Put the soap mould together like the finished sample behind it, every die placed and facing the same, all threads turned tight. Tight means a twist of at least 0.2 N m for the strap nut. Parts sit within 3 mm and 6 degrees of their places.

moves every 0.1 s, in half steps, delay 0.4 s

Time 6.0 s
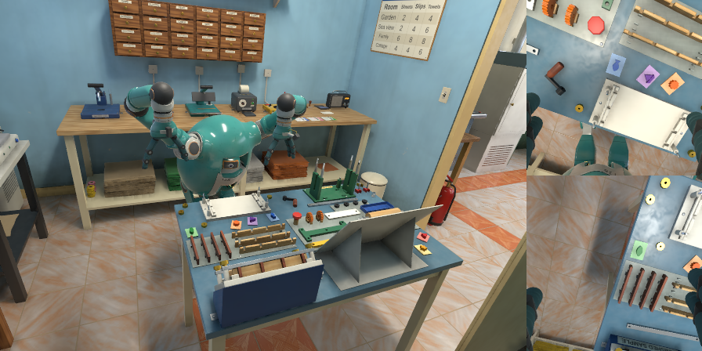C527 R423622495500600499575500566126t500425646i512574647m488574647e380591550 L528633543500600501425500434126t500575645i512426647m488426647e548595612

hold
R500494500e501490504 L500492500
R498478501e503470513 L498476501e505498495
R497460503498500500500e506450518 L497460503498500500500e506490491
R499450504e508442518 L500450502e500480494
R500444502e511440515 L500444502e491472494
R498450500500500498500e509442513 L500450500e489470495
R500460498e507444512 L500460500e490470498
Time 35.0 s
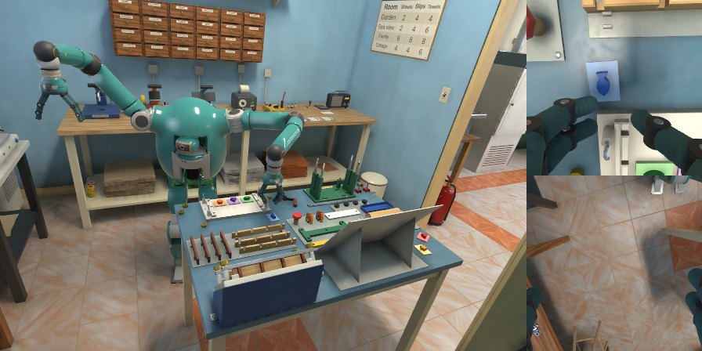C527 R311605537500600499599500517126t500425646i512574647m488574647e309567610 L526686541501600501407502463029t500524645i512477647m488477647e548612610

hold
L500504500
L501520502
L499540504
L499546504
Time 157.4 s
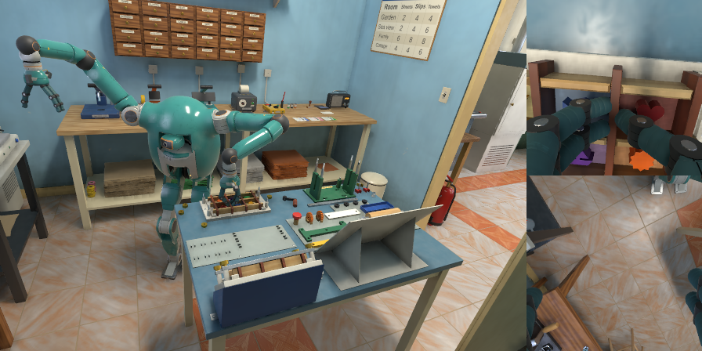C527 R277605565500600499600500496126t500425646i512574647m488574647e291567636 L478695547504600502408505461002t500509645i512490646m488490646e528611592

Lt500495498i500505498m500504498
Lt500501500i500499500m500499500
Lt500502500i500498500m500498500
Lt500503500i500497500m500497500
hold
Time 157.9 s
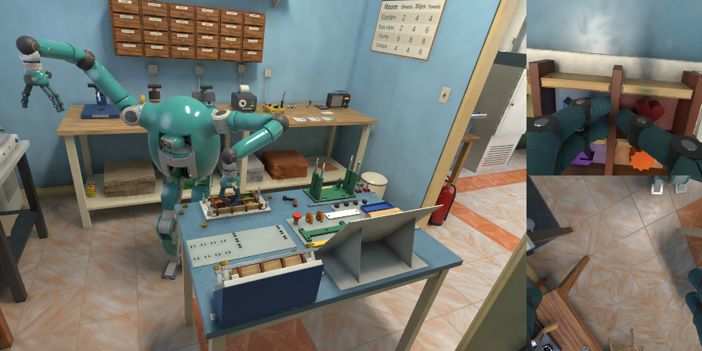C527 R277605565500600499600500496126t500425646i512574647m488574647e291567636 L478695547504600502408505461002t500509645i512490646m488490646e528611593

hold
Lt500502500i500499500m500500501
L500496500i500499500m500500501
L500480500
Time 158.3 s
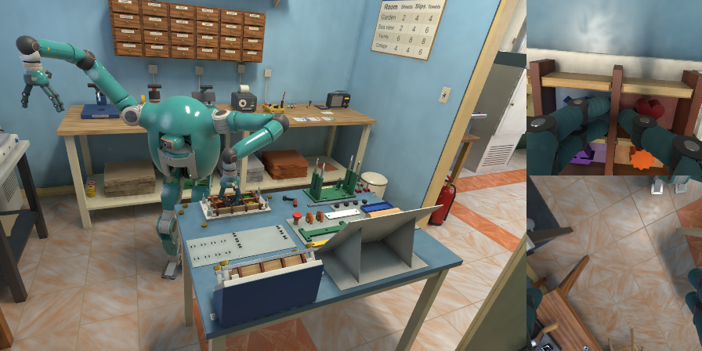C527 R277605565500600499600500496126t500425646i512574647m488574647e291567636 L478695547504600502408505461010t500513645i512487647m488486646e528611593

L501462497498498501500t500504500i500496500m500497500
L508454491497482502500t500512500i500488500m500488500
L521458484494464501500t500514500i500486500m500486500
L535476473489442504500
L545492466484426509500e510488531
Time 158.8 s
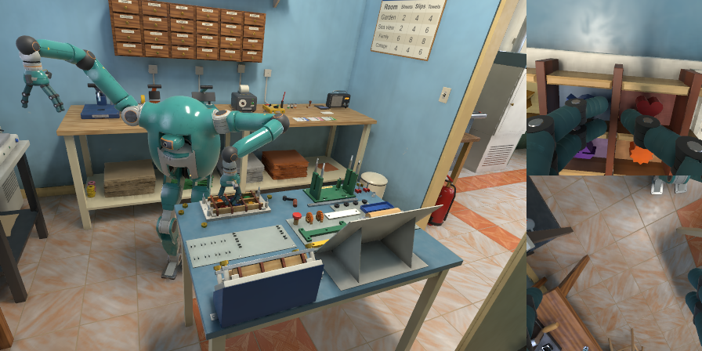C527 R277605565500600499600500496126t500425646i512574647m488574647e291567636 L478691547504600501408504460012t500515646i512486647m488486647e528610594

L548500464484418512500
L547500462485418513500
L549500461487418514500
L549500461487418517500
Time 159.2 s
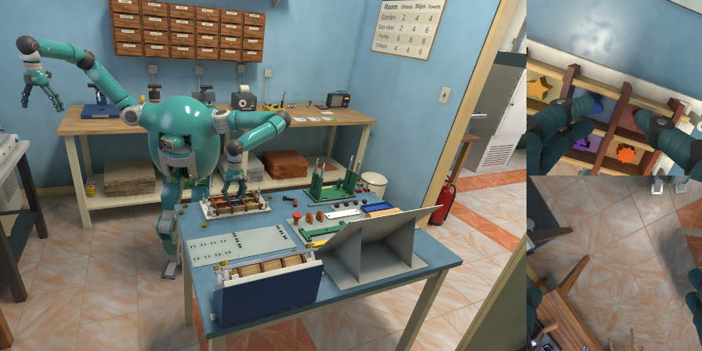C527 R277605565500600499600500496126t500425646i512574647m488574647e291567636 L484685543502600496427499432038t500528646i512473647m488473647e530608598

L550500463487418521500
L548500464488420523500
L547500462490420524500
L547502462490420526500
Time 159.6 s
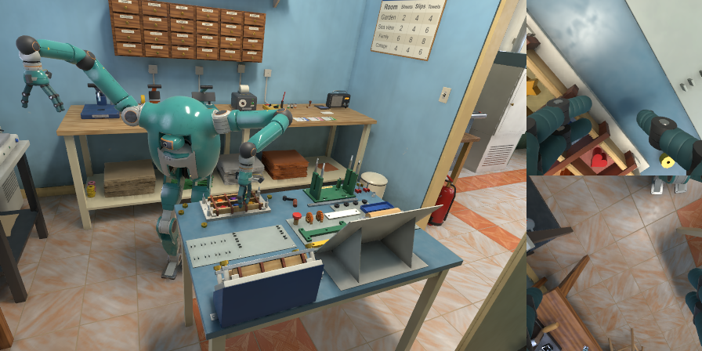C527 R277605565500600499600500496126t500425646i512574647m488574647e291567636 L496685533497599483490483402040t500529646i512472647m488472647e533607605

L547500462491420528500
L548500464493422532500
L547500462492424534500
L549500461493424536500
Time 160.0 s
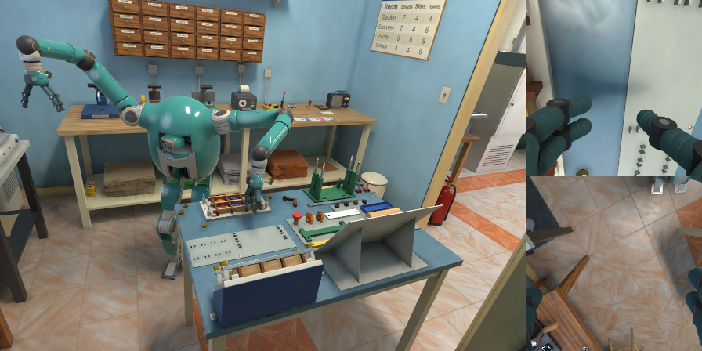C527 R277605565500600499600500496126t500425646i512574647m488574647e291567636 L506685524493596472551479417040t500529646i512472647m488472647e534608608

L547500462494424538500
L547502462495426540500e498502492
L547502465496428541500e498504488
L545500466495434540500e498506488
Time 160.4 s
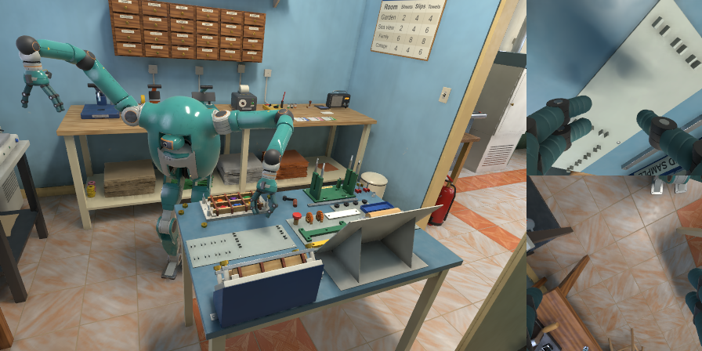C527 R277605565500600499600500496126t500425646i512574647m488574647e291567636 L515685516489592462589492455040t500529646i512472647m488472647e534609608

L534502474497450531500e497504490
L522498483498468522500e498502492
L511500491499484510500e500504496
L503502498
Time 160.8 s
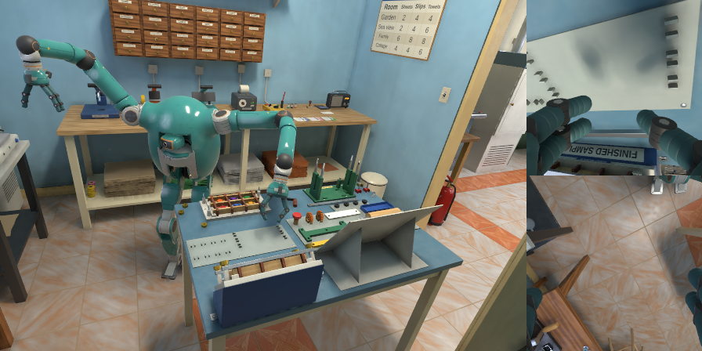C527 R277605565500600499600500496126t500425646i512574647m488574647e291567636 L527685507485586451596525515040t500529646i512472647m488472647e534610606

L500500500500500500500
hold
L500500500
hold
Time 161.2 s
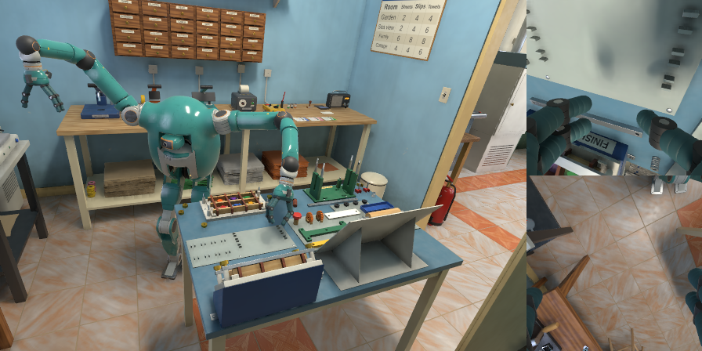C527 R277605565500600499600500496126t500425646i512574647m488574647e291567636 L530685504485584448589534529040t500529646i512472647m488472647e533611604

hold
L498500501
hold
L498500501
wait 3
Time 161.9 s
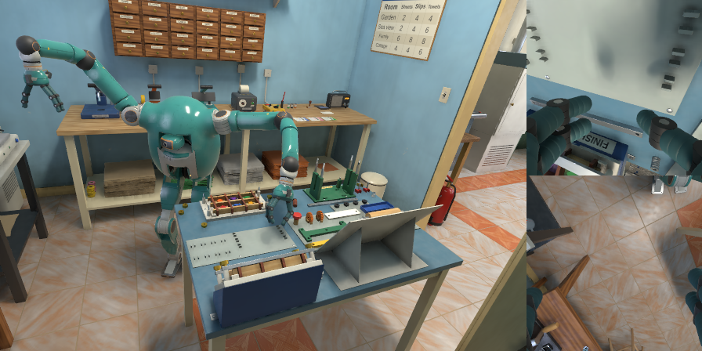C527 R277605565500600499600500496126t500425646i512574647m488574647e291567636 L530685504485584448589534529040t500529646i512472647m488472647e533611605

B503502495
B512509481
B523516463
B532522450
L502508492 B535524446
